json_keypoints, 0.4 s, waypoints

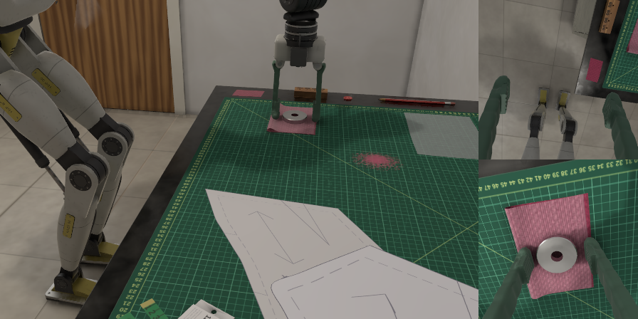R 692 -221 21, 0 0 -100, 100 0 0, 70. L 590 45 252, 0 0 -100, 0 -100 0, 124. Camera 724 -1155 423, -14 86 -49, 99 17 0
{"right": {"points": [691.5, -220.5, 141.4, 647.0, -220.8, 21.3, 736.6, -220.7, 21.5]}, "left": {"points": [590.2, 44.8, 372.3, 590.1, -27.2, 252.3, 590.2, 116.8, 252.3]}}

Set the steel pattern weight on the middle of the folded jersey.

{"right": {"points": [686.6, -221.2, 171.2, 642.1, -221.5, 51.1, 731.8, -221.4, 51.3]}, "left": {"points": [590.0, 45.1, 372.4, 590.0, -27.0, 252.5, 590.0, 117.0, 252.4]}}
